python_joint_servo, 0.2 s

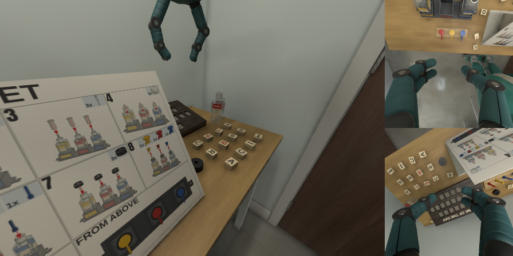R joints 93 85 -64 112 106 -92 -18, 422 -284 299, 3 5 -100, 37 93 6, 48, tips 0 -33 145, 12 32 147, -12 32 147. L joints 67 126 -41 122 -56 92 -66, 277 423 362, 0 0 -100, 0 -100 0, 47, tips 0 33 146, 12 -32 147, -12 -32 147. Torso joints 471. Base. Head -46 29. Camera 171 -65 289, 61 -63 -48, -72 -70 0
right.servo_j([1.617, 1.477, -1.111, 1.961, 1.849, -1.612, -0.309])
right.gripper.move(0.048)
right.move_thumb(0.000, -0.033, 0.145)
right.move_index(0.012, 0.032, 0.147)
right.move_middle(-0.012, 0.032, 0.147)
left.servo_j([1.175, 2.204, -0.713, 2.131, -0.983, 1.603, -1.159])
left.gripper.move(0.047)
left.move_thumb(0.000, 0.033, 0.146)
left.move_index(0.012, -0.032, 0.147)
left.move_middle(-0.012, -0.032, 0.147)
torso.move(0.471)
base.move(0.000, 0.000, 0.000)
head.move(-0.799, 0.499)

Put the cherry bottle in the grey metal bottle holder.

right.servo_j([1.560, 1.537, -1.132, 1.871, 1.831, -1.594, -0.562])
right.move_index(0.012, 0.033, 0.147)
left.servo_j([1.172, 2.200, -0.713, 2.130, -0.985, 1.604, -1.157])
left.gripper.move(0.048)
